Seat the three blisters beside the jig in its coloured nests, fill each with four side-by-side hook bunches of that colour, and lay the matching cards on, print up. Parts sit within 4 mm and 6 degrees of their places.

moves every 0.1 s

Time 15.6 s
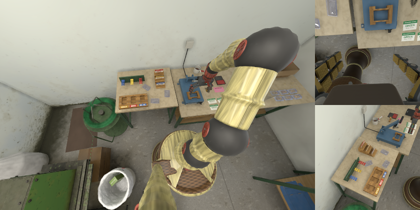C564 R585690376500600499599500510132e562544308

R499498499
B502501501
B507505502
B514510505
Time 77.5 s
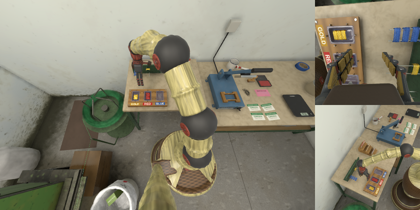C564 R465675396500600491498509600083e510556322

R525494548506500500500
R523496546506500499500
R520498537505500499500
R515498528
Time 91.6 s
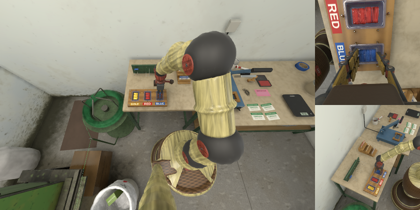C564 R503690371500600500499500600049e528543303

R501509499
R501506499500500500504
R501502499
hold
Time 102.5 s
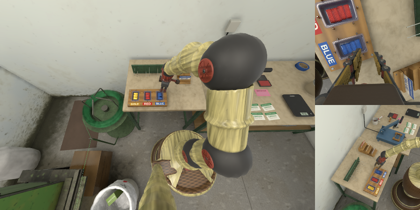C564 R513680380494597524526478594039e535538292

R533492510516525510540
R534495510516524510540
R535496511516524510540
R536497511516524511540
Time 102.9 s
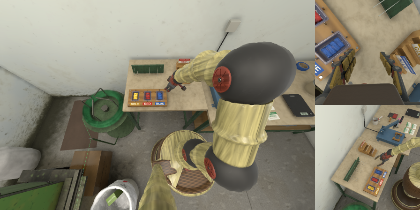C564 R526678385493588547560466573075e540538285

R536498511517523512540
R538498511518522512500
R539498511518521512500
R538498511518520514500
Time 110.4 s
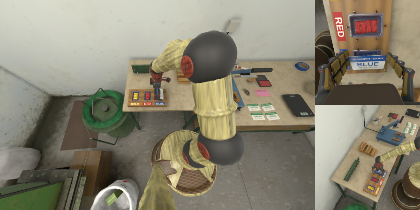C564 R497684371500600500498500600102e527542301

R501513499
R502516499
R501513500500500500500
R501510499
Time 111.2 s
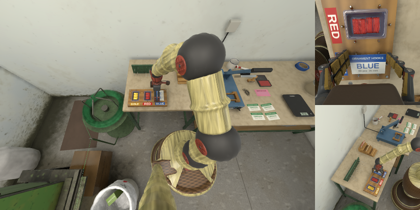C564 R497693371500600500498500600102e525545306

hold
hold
hold
hold
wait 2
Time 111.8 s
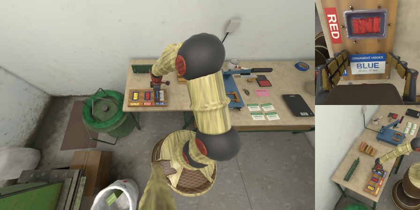C564 R497693371500600500498500600109e524546306

R501491499
R502482500501501501505
R506471504505506502500
R513466507509513504500
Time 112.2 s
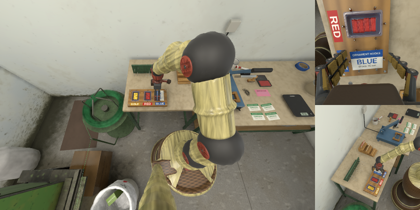C564 R499686372499600504503496600109e527543301

R520465513513518506500
R526469517515521508500
R530477521515523508500
R533484522515524508500
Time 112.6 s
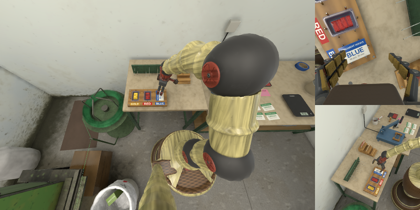C564 R507675378493597523530480593114e535537290

R534490523515523508500
R535493523515523509500
R536494523515522510500
R537496523516522510500
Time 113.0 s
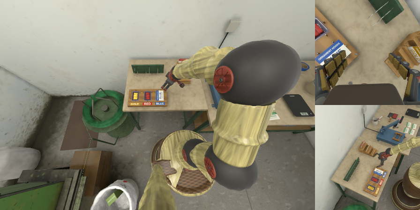C564 R522672389491588547564469570114e540536285

R538496524516522510500
R538497524516521510500
R540496525517521511500
R542497525518520512500
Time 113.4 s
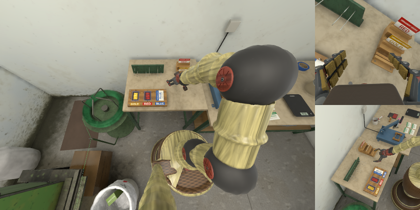C564 R537671400497574567586468539114e542539286

R541497526518518514500
R539497526518516515500
R537498527519514517500
R536500530520513517500
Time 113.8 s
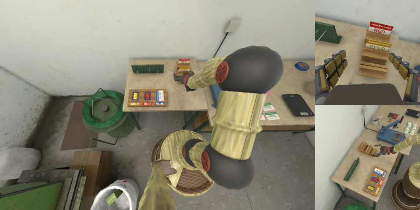C564 R552671411499554584598483512114e547545294

R531505534520510517500
R525509536518507515500
R515512530513503510500
R506510522507501505500
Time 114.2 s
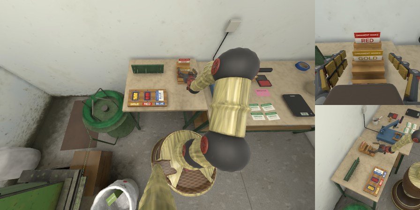C564 R560675424498535594600499502114e553557309

R500506511
hold
hold
hold
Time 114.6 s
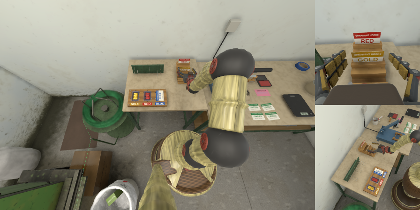C564 R560676426498534594600500502114e554559312

hold
hold
hold
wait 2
R500500508
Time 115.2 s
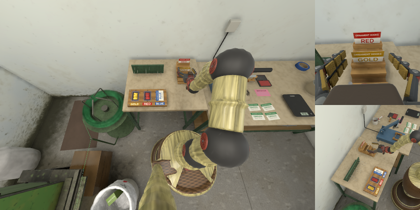C564 R560676426498534594600500502114e554560313

R500503517
R500504519
R500504513
R500500505
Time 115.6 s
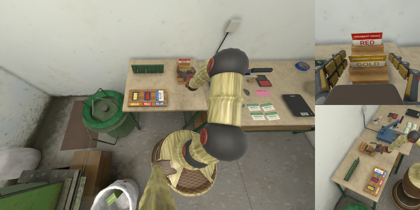C564 R560678432498534594600500502114e554563317

hold
hold
R500499499500500500486
hold
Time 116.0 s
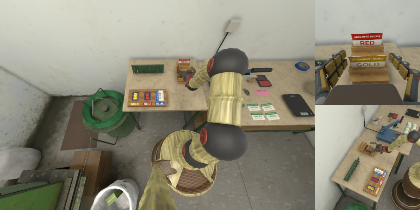C564 R560678433498534594600500502114e554563317

hold
hold
hold
hold
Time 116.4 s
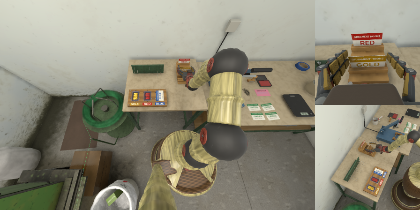C564 R560678433498534594600500502102e554563317

hold
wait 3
R500490498
R499481497
R494470494498499499500
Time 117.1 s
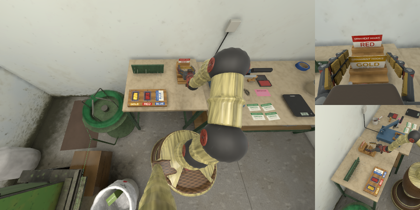C564 R560675432498534594600500502102e553561315

R486468490495498497500
R471475484491495494500
R457490477487493491500
R449500473486491489500
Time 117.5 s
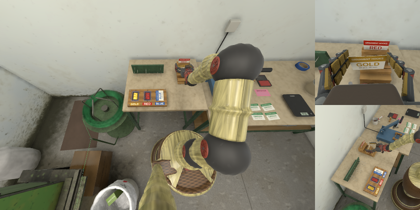C564 R550667427496545589599493508102e548550304

R448504472485489489500
R449505473485487489500
R449505473485486488500
R449506473486485488500
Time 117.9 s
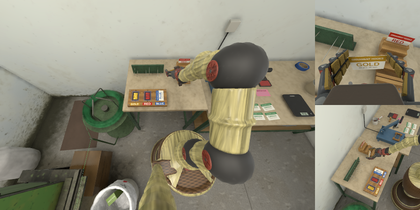C564 R529669416491563577594480527102e541544296

R448506472486484489500
R451505473487484491500
R452505475487484492500e488499496
R452506475487483491500
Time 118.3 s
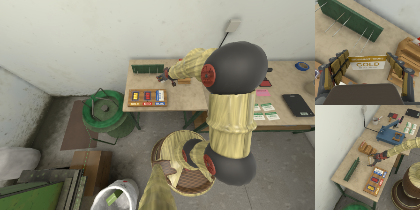C564 R510671405486577562582474551102e537541292

R449506473487482490500
R446504472488480490500
R446505471487480491500
R447506472487479491500
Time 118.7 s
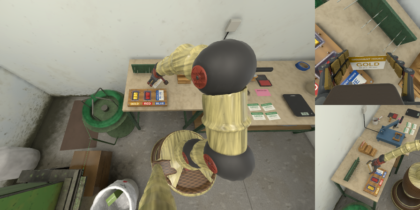C564 R490673395484589543562475574102e530540293

R448506472487479491500
R449506472487479491500
R450505472488479491500
R450505472488479491500
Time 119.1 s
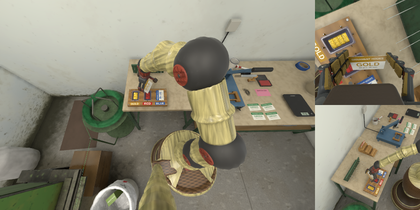C564 R469675383488597523535483592102e520543297

R449506472488479491500
R453508474488480491500
R458510477490482492500
R469512483492487495500
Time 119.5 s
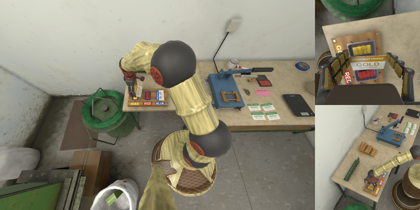C564 R451679373497600505506495600102e507548303

R481513488495492497500
R492509494497496499500
R498503498499498500500
hold
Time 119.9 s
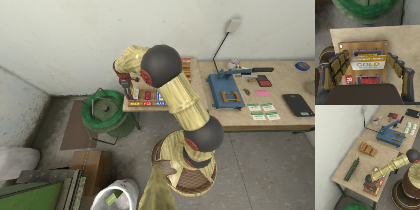C564 R445683370501600500498500600102e502552305

hold
hold
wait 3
R502498499
hold
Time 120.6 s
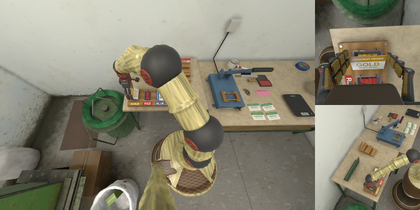C564 R445683370500600500498500600102e502552306

hold
hold
R501505499
R502512499
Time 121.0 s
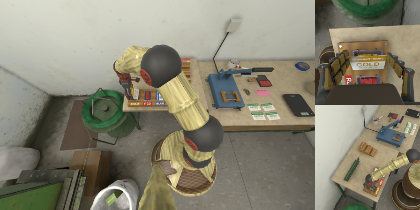C564 R445684370500600500498500600102e502552306

R502516499
R501513499
R501510499
R501508499
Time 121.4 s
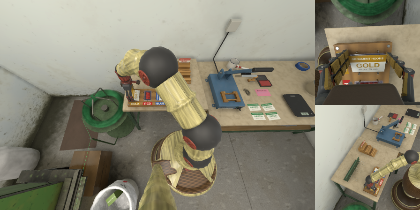C564 R446690370500600500498500600102e500555308

R501505499
R501503499500500500507
hold
hold
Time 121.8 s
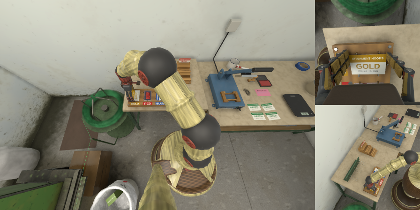C564 R446692370501600500498500600102e500556309

hold
hold
hold
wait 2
R501490499
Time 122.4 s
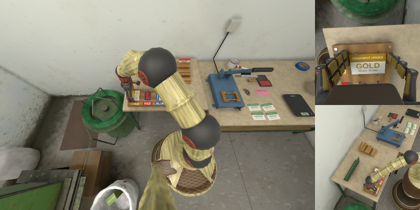C564 R446692370501600500498500600109e500556309

R503481500501501501505
R510470505503505503500
R521465510506509505500
R533463517509514508500
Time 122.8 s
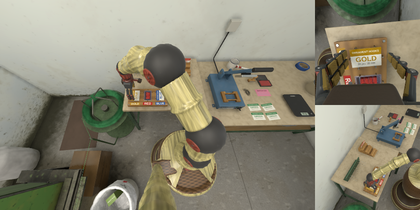C564 R450682372497600504505496600109e506550304

R542467521510518509500
R548474525511520510500
R550482527511520510500
R552488528511521509500
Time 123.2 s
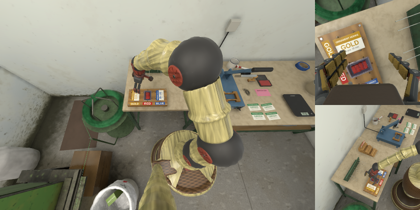C564 R467672382486597521532484593114e521542296

R552491529511521509500
R553493529512521509500
R554493528513520509500
R554493528513520509500
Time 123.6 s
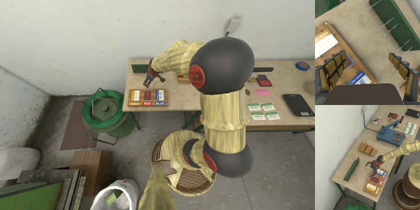C564 R487669394482590541560477577114e530539291

R554492529513520509500
R554493529513520509500
R554493529513519509500
R556494528513519509500
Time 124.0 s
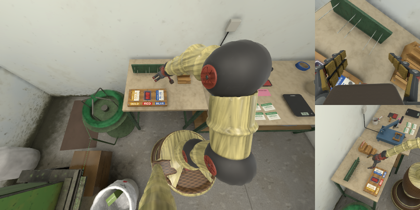C564 R508667406485579560581475553114e536540290

R558493529514518509500
R559493529514517509500
R558492529514515510500
R556492529514514511500
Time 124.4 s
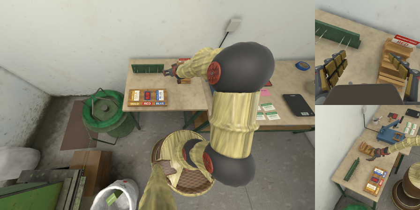C564 R530664417491564576594480527114e542543294

R555494529515513511500
R553495531515512511500
R551497532515511510500
R544501536515509509500
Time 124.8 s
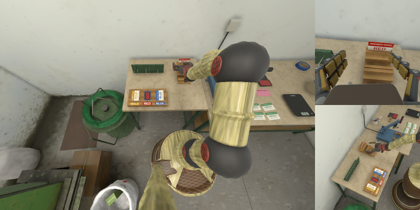C564 R551663430496547588599492508114e548549303

R535507537514507508500
R520511533509504505500
R508511525505501502500
R500505514
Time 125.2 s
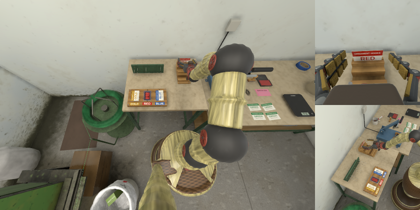C564 R560666442499536593600500502114e552558315

hold
hold
R500499498500500500500
hold
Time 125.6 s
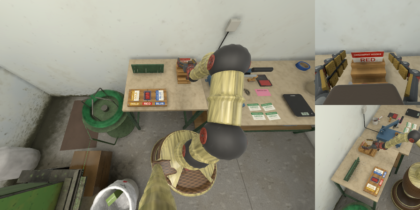C564 R560667444498534594600500502114e553559317

R500500500
hold
hold
R499498499
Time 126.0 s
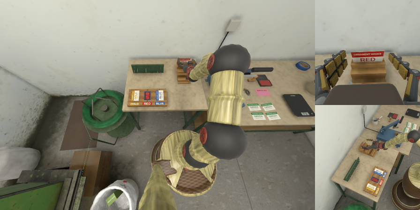C564 R560668444498534594600500502114e553560317

hold
R499498499
hold
hold
hold
